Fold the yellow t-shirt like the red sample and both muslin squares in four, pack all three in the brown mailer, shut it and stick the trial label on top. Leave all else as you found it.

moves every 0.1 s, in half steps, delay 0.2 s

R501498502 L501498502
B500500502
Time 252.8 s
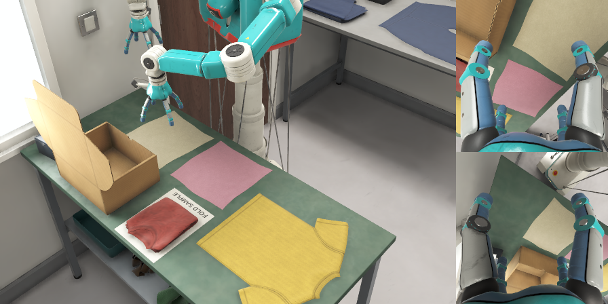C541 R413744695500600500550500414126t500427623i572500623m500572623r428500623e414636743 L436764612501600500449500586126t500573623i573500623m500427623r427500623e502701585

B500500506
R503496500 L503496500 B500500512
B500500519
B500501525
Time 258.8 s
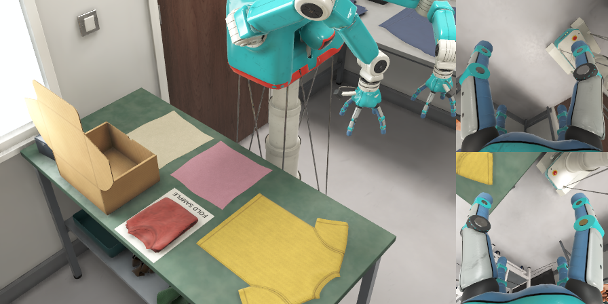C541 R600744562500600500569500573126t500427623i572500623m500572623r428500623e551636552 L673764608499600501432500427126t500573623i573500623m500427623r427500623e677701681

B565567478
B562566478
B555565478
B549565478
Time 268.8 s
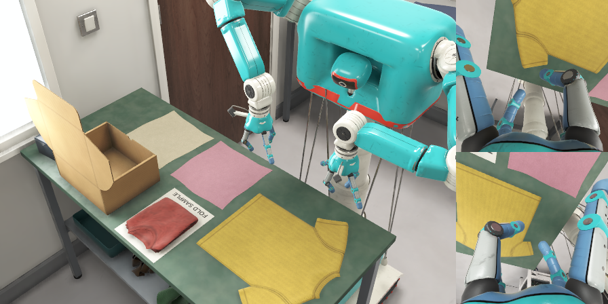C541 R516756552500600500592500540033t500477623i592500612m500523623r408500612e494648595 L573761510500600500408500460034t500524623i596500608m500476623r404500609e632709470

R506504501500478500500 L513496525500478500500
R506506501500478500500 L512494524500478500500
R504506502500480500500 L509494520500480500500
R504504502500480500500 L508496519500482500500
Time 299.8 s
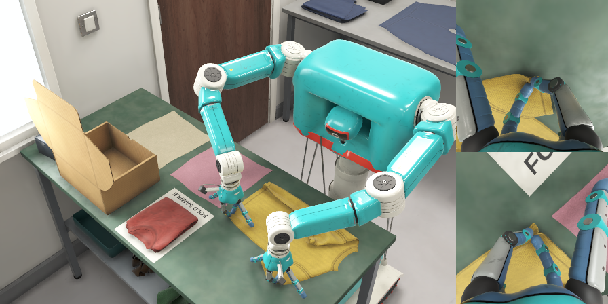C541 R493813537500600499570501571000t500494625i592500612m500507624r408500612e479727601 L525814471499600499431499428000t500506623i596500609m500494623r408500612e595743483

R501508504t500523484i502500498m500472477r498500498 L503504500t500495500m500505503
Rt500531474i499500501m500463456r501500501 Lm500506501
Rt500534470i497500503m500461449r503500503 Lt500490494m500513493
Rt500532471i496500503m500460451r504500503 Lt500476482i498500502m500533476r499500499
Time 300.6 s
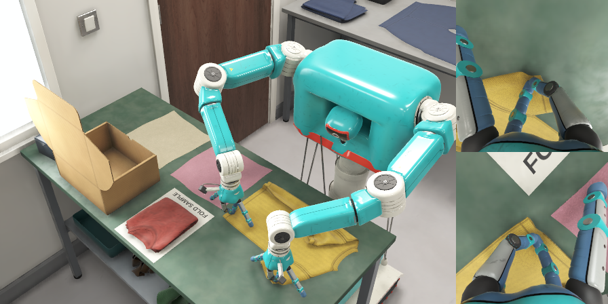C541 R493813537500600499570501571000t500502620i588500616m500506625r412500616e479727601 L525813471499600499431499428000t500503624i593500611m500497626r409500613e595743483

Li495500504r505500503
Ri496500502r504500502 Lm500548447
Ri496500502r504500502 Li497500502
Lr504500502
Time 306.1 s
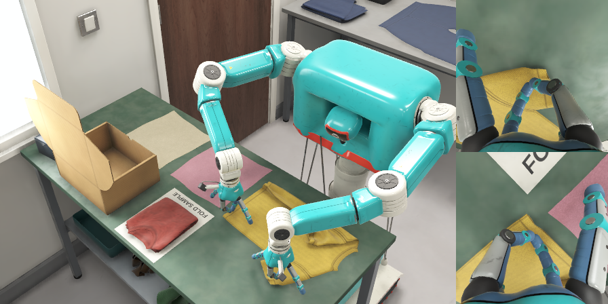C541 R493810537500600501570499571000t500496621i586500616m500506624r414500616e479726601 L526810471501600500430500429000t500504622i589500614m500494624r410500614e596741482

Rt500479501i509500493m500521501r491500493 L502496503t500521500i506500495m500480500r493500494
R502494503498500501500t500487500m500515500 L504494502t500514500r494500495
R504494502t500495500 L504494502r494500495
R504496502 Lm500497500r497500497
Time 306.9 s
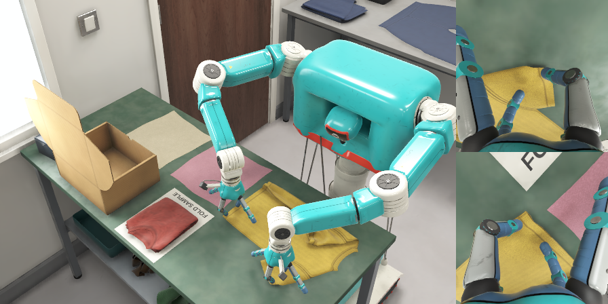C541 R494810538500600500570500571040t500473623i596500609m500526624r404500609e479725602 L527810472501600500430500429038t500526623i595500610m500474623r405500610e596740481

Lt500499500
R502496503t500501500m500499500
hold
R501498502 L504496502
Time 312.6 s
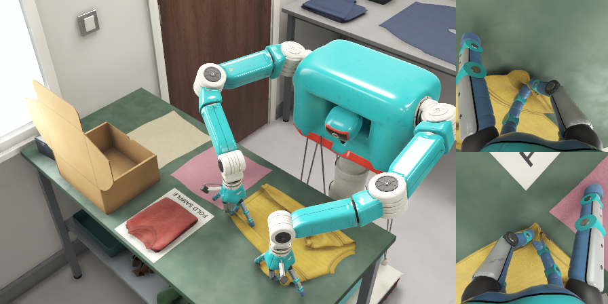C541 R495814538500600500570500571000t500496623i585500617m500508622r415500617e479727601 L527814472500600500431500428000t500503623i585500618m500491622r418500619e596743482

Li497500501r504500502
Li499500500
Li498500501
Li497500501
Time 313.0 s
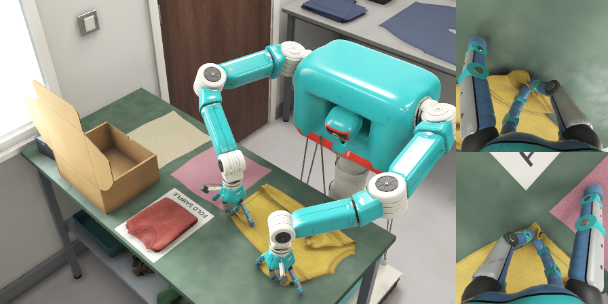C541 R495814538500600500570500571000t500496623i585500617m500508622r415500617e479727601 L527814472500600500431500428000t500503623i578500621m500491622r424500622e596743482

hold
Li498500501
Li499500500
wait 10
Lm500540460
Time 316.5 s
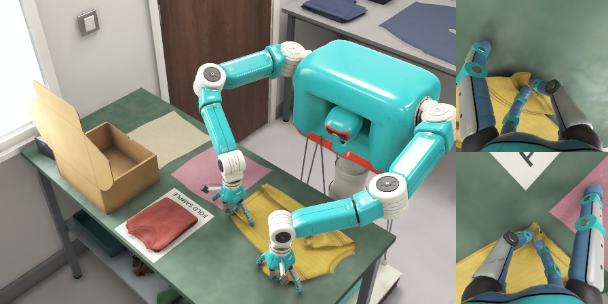C541 R495814538500600500570500571000t500496623i585500617m500508622r415500617e479727601 L527813472501600500431501428000t500503623i575500622m500492621r424500622e596743482

R502488503497500502500 L507470507
R502488503497500502500 L509470509501502502500
R505488504498500504500 L511468509
R506488505495500506500 L512464511498500501500
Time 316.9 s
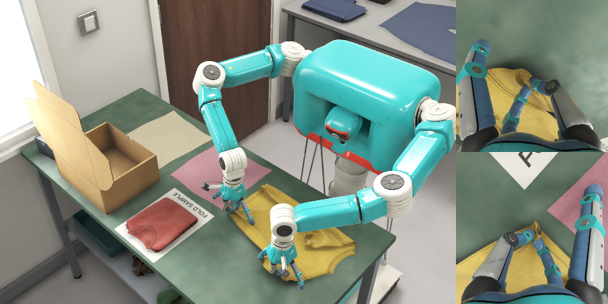C541 R495812538498600498570503571000t500496623i585500617m500508622r415500617e478726602 L528808473501600500430500428000t500503623i575500622m500492621r424500622e598739480

R506486505491500509500 L516460516497500502500
R507486507490500510500 L522458521496500505500
R507486507488500511500 L527460525495500506500
R510488508488500511500 L531464527495500506500
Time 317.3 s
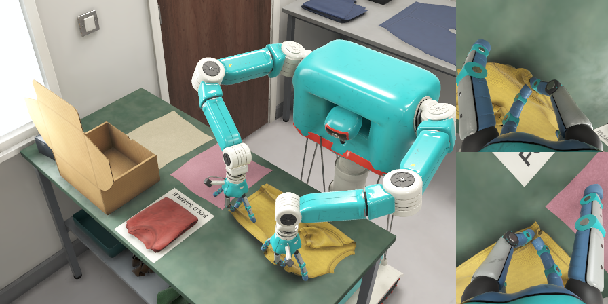C541 R496810539493600493570510571000t500496623i585500617m500508622r415500617e478723603 L531800476499600499430498429000t500503623i575500622m500492621r424500622e602735476

R510490510489500512500 L534468530496500505500
R510492510488500514500 L536474533495500506500
R512492511483500514500 L540478536492500506500
R512494511483500514500 L542482539493500505500
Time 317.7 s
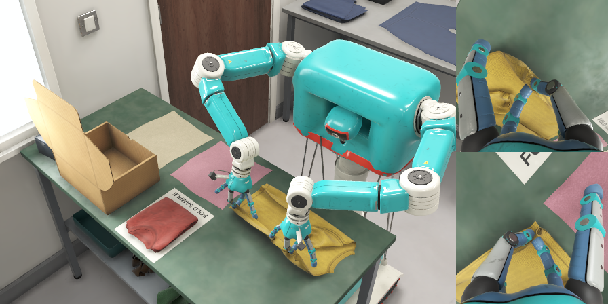C541 R497808541484597485568522570000t500496624i585500617m500508622r415500617e477720605 L538793482494600495430492429000t500503623i575500622m500493621r424500622e610729471

R512496511486500515500e500496500 L543486540495500506500
R514498512486500515500e502500496 L546494541493500507500
R515498511484498516500 L548500540493500507500
R514500512484498516500 L546506541493500507500
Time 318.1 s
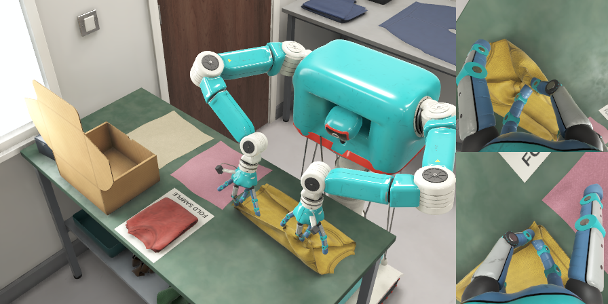C541 R500807542473593474565538566000t500496624i585500617m500508622r415500617e477719606 L547790490489599489431485429000t500504623i575500622m500493621r424500622e617725468

R514500512483500514500m500461459 L545512539493500507500
R514502512485500513500 L544516538495500506500
R512504511488500514500 L540518536495500506500
R510504510489500512500 L536522533493500505500m500537462e500512500
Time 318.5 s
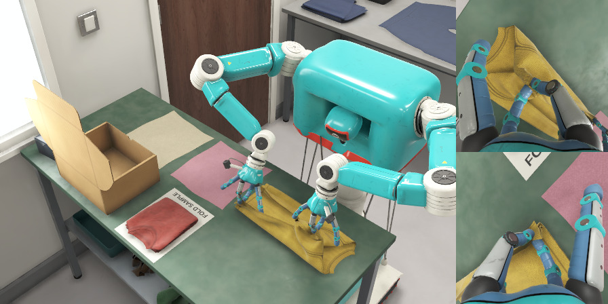C541 R502808545464585463559552561000t500496624i585500617m500508622r415500617e477722606 L557793498484597484432477430000t500503623i575500622m500494621r424500622e622725467

R510504510488500511500 L534524530493500505500e497510500
R510504508490500510500e501518492 L530526528496500505500
R509506509491500509500m500461460e505518489 L527528525498500504500
R506500505491500509500 L522526521496500505500
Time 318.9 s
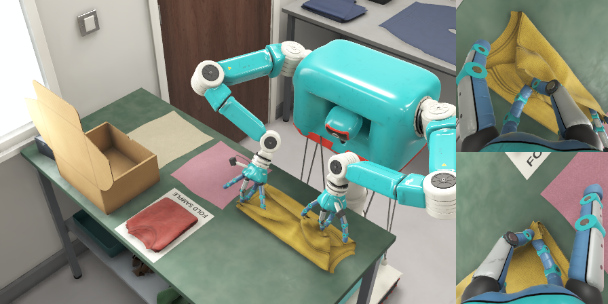C541 R504809547456578455554562556000t500496624i585500617m500507622r415500617e477726605 L564798505480596479433471432000t500504623i575500622m500494621r424500622e623727466

R507504507493500507500 L523530518495500503500
R505502504495500506500 L519524516497500502500
R505502504495500503500 L515520514
R502500503497502502500 L509510509498500501500
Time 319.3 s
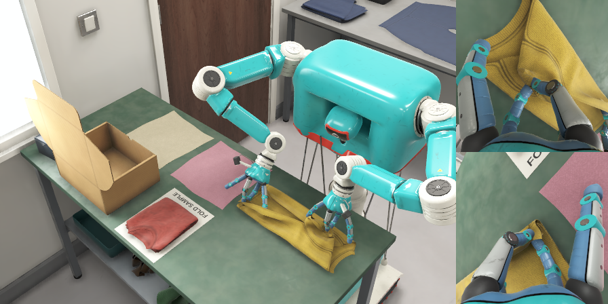C541 R505810548452573451550569553000t500495624i585500617m500507622r415500617e478730603 L569805509477594477434467432000t500504623i575500622m500494621r424500622e623733466

hold
hold
hold
hold
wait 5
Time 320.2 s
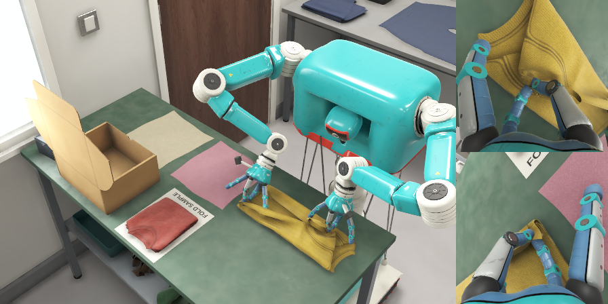C541 R506810548451571450550570551000t500495624i585500617m500507622r415500617e478732602 L570807511476594476434466433000t500504623i575500622m500494621r424500622e622736467

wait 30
L498500497498500501500
R499496498 L493502493
R498496497498500501500 L489502491497500502500
L488502489496500505500
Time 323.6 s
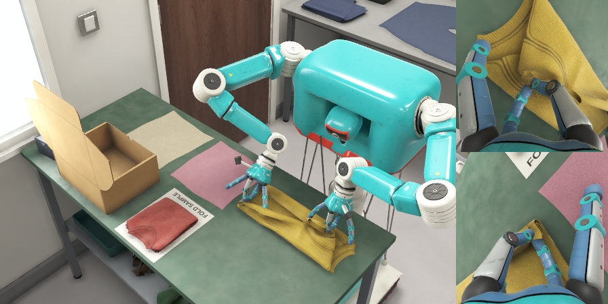C541 R506810548451571450550570551000t500495624i585500617m500507622r415500617e478732602 L570807510476594475434466433000t500504623i575500622m500494621r424500622e622736467

R497498500 L490502490
L491500491498500501500
R500496500 L495498496498500501500
hold
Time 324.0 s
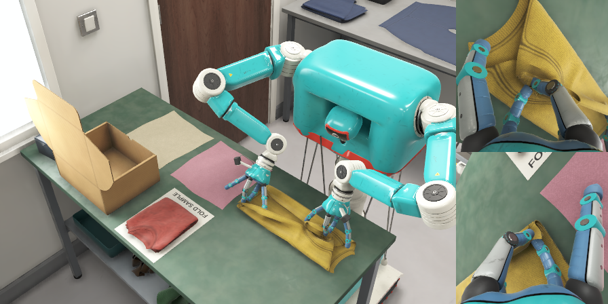C541 R505810547450571450549571551000t500495624i585500617m500507622r415500617e478732602 L567808508474593474435463433000t500504623i575500622m500494621r424500622e622736467

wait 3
Rt500529475m500465466 Lt500472475i502500499m500534468r498500499
Rt500511489i505500496m500482485r495500496 Lt500490490i509500496m500517487r490500495
Rt500489498m500507499 Lt500512499i516500491m500491500r488500494
Rt500481500i510500492m500518502r490500492 Lt500520500i515500491m500481502r486500491
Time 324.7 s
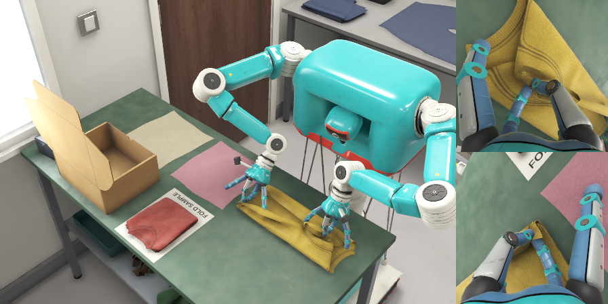C541 R505810547450571450549571551000t500495624i585500617m500507622r415500617e478732602 L567808507474593473435463434000t500504623i576500621m500494621r424500622e622737467

Rt500479501m500521503 Lt500521501i511500492m500477504r490500493
Rt500486501i506500495m500516503r493500495 Lt500514501i509500493m500483503
Rt500495500m500507501 Lt500505500m500493501r495500496
R501498502500498500500t500501500 Lt500499500m500499500
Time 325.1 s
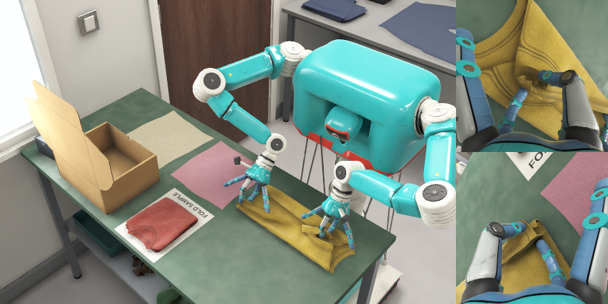C541 R505810547450571450549571551032t500476623i594500610m500522623r406500610e478732602 L567808507474593473435463434032t500524623i591500612m500478622r410500614e622737467

Rt500501500i501500499 Lt500499500r497500497
Rt500501500 Lt500499500m500501500r497500497
Rm500503501 Lr497500497
R503496500 L501496502r498500498
hold
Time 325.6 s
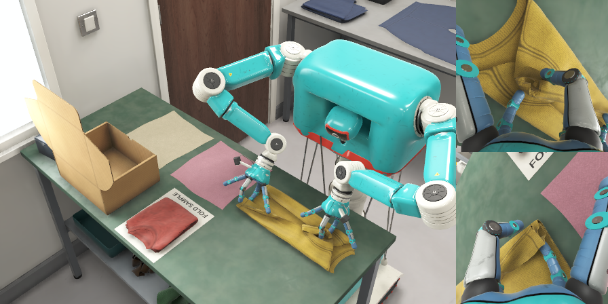C541 R505810547451571449549571551035t500475623i596500609m500523623r405500610e478731603 L567808507474593473435462434037t500525623i597500608m500475623r407500612e622737467

R502496503m500503501 L501496502
R503496505m500503501 L501494502r498500498
R503496505499500498500 Lr498500498
R509494509500500497500 L505492504r498500498
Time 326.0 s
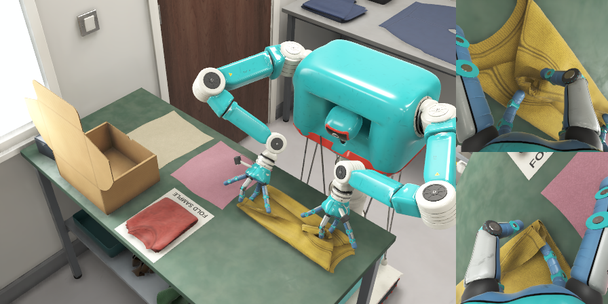C541 R505810547451571449549571551036t500475623i596500608m500525623r405500610e478731602 L567808507474593473435463434036t500525623i597500608m500475623r408500612e622736467

R516488516505500497500m500502500 L507488507500500497500r498500498
R521484522507500495500e504484495 L509482509502500496500
R526480526504500495500m500499499 L510476510
R526476526507500493500 L510472510503500498500r496500497
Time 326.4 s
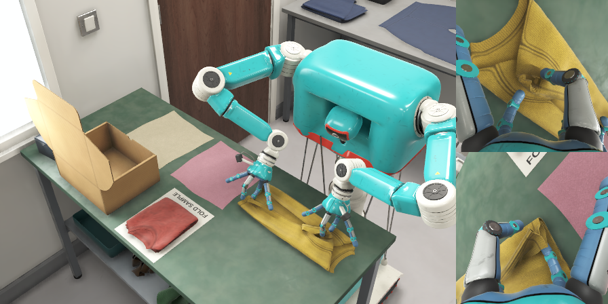C541 R508808550453573451550568553038t500475623i596500608m500527624r405500610e478731603 L568806508475593474435464433036t500525623i597500608m500475623r410500614e622736467

R519472521510500490500m500498500 L509470509505500497500
R512466514514500488500 L506466508507500493500
R507456510519500482500m500499500 L500460510509500491500r497500497
R503448508522500479500 L496456512510500490500r497500497e493466505
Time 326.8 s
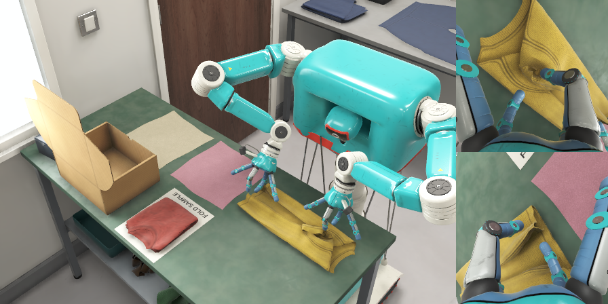C541 R512804555457579456555562557037t500475623i596500608m500525623r405500610e478726604 L570800510477595477434467432036t500525623i597500608m500475623r408500612e622732466

R505444507522500479500 L495452513511500488500r497500497e492462503
R502444503522500479500 L495452513512500489500r498500498
R501448502522500479500 L496456512510500490500
R499452498521500481500 L495458511510500490500
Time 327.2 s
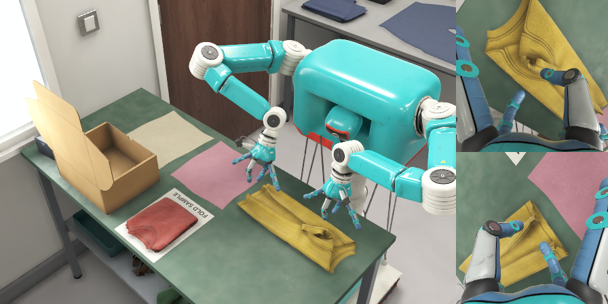C541 R514793556470590469563543565036t500475623i596500608m500525623r405500610e477713610 L569791513485598484432478430036t500525623i597500608m500475623r407500612e622725467

R495456496519500482500e505466518 L495460511509500491500r496500496
R491458491516500484500 L495462511507500493500
R486460488516500484500 L495464511507500493500
R485464486517500486500 L494466509507500493500
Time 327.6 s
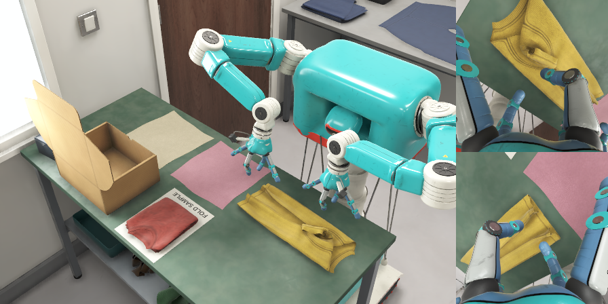C541 R513783556484597483567524570036t500475623i596500608m500525623r405500610e477704615 L568782515491599491431488429036t500525623i597500608m500475623r408500612e621720468

R484466484515502487500 L494468509507500493500
R486468483514500488500 L496472508507500493500
R484470484512500486500 L496472508507500493500
R488478489510500490500 L496478508
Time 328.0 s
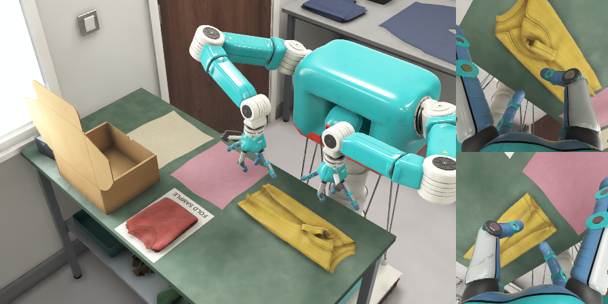C541 R510776553494600494569508572036t500475623i596500608m500525623r405500610e478702616 L566776517497600497430496428036t500525623i597500608m500475623r408500612e619717469

R494490495 L498490504502500499500
R502496499500500500500 L501496502
hold
hold
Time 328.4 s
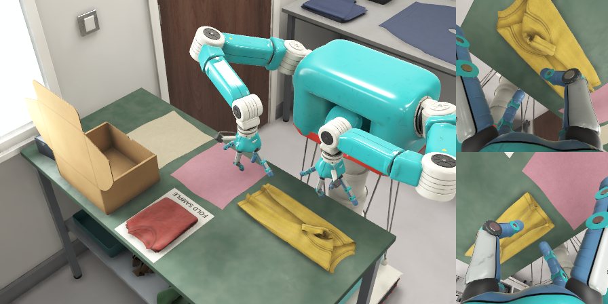C541 R508772550500600500569500572036t500475623i596500608m500525623r405500610e478702615 L565772518500600500430500428036t500525623i597500608m500475623r408500612e618715469

B496500500
B484500500
B471500500
B466500500
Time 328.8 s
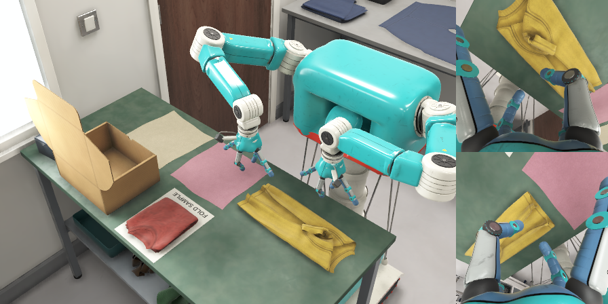C541 R509773551500600500569500572036t500475623i596500608m500525623r405500610e479702615 L566773519500600500430500428036t500525623i597500608m500475623r408500612e619715470

R503494505 B473500500
B486500501
hold
hold
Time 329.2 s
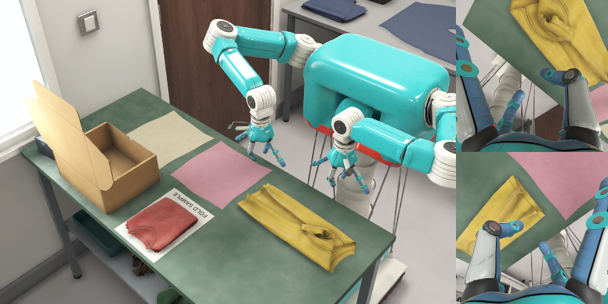C541 R518772561500600499569501572036t500475623i596500608m500525623r405500610e487702624 L576772529499600499430499428036t500525623i597500608m500475623r408500612e627715479

hold
hold
hold
hold
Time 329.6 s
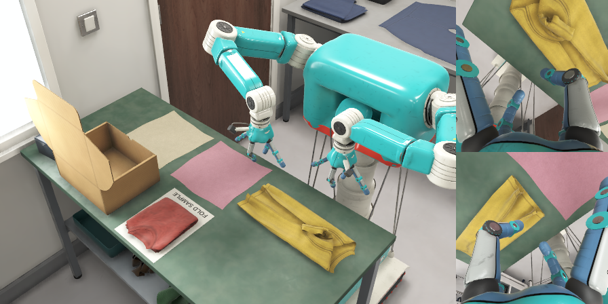C541 R518772561500600499569500572036t500475623i596500608m500525623r405500610e488702625 L576772529500600500430500428036t500525623i597500608m500475623r408500612e628715479

Lt500502501i499500501m500498501r497500497 B500500500
Lt500514504i493500506m500487504r502500502
Lt500529504i485500511m500469504r511500507
Lt500538501i479500513m500459500r517500510
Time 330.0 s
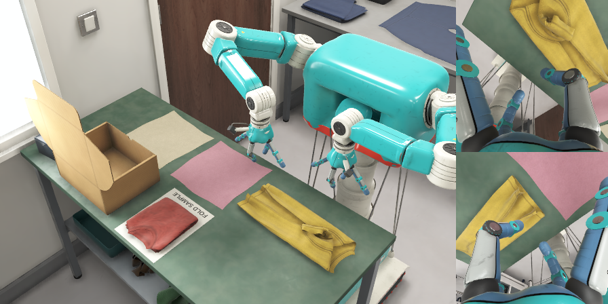C541 R518772561500600500569500572036t500475623i596500608m500525623r405500610e488702625 L576772528500600500430500428038t500526624i596500609m500474623r408500612e628715480

Lt500533497i482500510m500464496r516500508
Lt500522496i488500506
Lt500511497m500489497r505500502
hold
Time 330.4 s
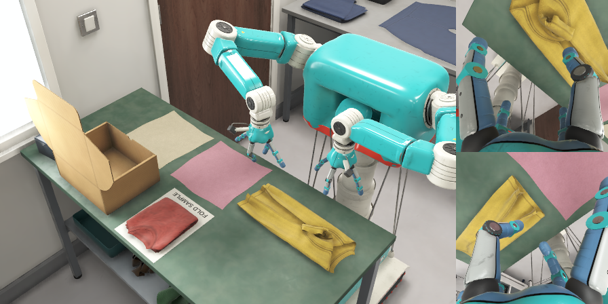C541 R518772561500600500569500572036t500475623i596500608m500525623r405500610e488702625 L576772528500600500430500428118t500566625i576500622m500434625r424500622e628715480

hold
Rt500498501i499500501m500503501r499500499
Rt500486504i493500506m500514504r505500504
Rt500471504i485500511m500531504r513500509
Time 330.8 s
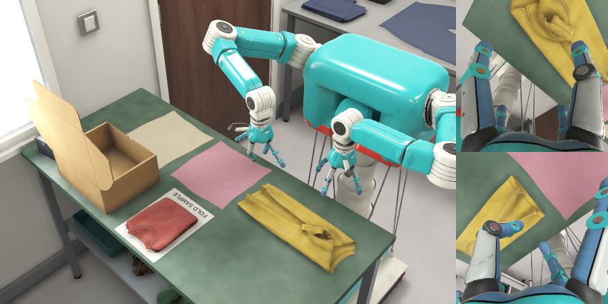C541 R518772561500600500569500572036t500475623i596500608m500525623r405500610e488702625 L576772528500600500430500428126t500573623i573500623m500427623r427500623e628715480

Rt500462501i480500513m500541500r519500512
Rt500467497i482500510m500536496r517500509
Rt500478495r510500504
Rt500489497r503500500
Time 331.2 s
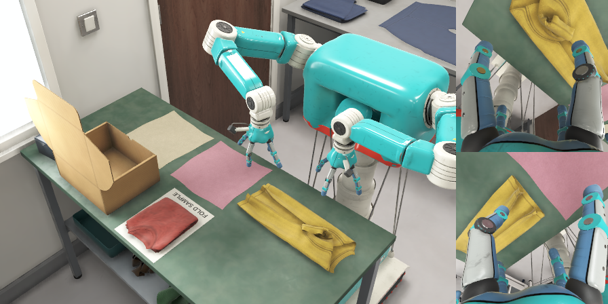C541 R518772561500600500569500572100t500443627i581500619m500557627r422500621e488702625 L576772528500600500430500428126t500573623i573500623m500427623r427500623e628715480

Rr498500498
Rr496500497
Rr496500497
R500498500t500509500i491500500m500491500r504500497 Lt500491500i492500500m500509500r509500500
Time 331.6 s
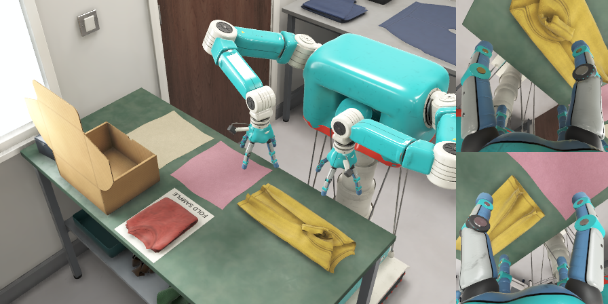C541 R518772561500600500569500572126t500427623i573500623m500572623r431500626e488702625 L576772528500600500430500428126t500573623i573500623m500427623r427500623e628715479

R495498496500498500500t500512500i487500500m500488500r508500497 L498498504500496500500t500488500i488500500m500512500r512500500
R493498493500494500500t500511500i488500500m500488500 L495498506500494500500m500511500r512500500
R491498491500494500500t500509499i489500499m500489499r504500497 L495498506500494500500t500492499i490500499m500510499r511500499
R490498490500494500500t500506500i488500500m500489500r508500499 L495498506498494501500t500494500i490500500m500511500r511500500
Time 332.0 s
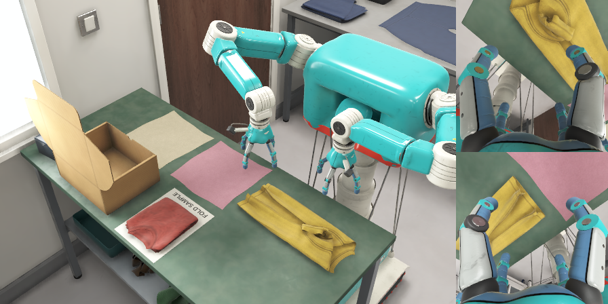C541 R517772560500600500568500573113t500436624i563500623m500563624r439500625e488702625 L575773529500600500432500427113t500564624i563500624m500437624r437500623e628715480

R489498488500492500500t500505500i488500500m500488500r510500500 L494498509498494501500t500494500i489500500m500511500r512500500
R486500488500492500500t500506500i487500500m500488500r511500500 L491500511500492500500t500494500i489500500m500512500r512500500
R486502488502492499500t500507500i488500500m500488500r511500500 L488500511501490502500t500493500i489500500m500512500r512500500
R486502488502490499500t500508500i488500500m500488500r511500500 L488502511501492502500t500492500i489500500m500512500r512500500
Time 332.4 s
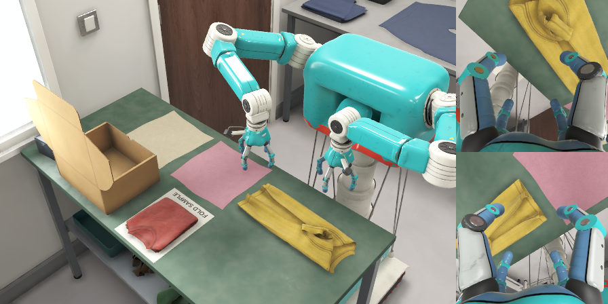C541 R515773557500600500564500577093t500444624i550500623m500550623r447500624e488703624 L574773530500600499435499424094t500556623i552500624m500448623r449500623e626715481

R487502485500490500500t500508500i488500500m500488500r511500500 L488502514498492501500t500492500i488500500m500512500r512500500
R485502486500490500500t500508500i488500500m500488500r512500500 L486504515498490501500t500492500i488500500m500512500r512500500
R485504486500490500500t500508500i488500500m500488500r512500500 L482504515498488501500t500492500i488500500m500512500r512500500
R485506486500490500500t500511500i490500500m500490500r513500500 L482506515500488500500t500489500i487500500m500512500r511500500
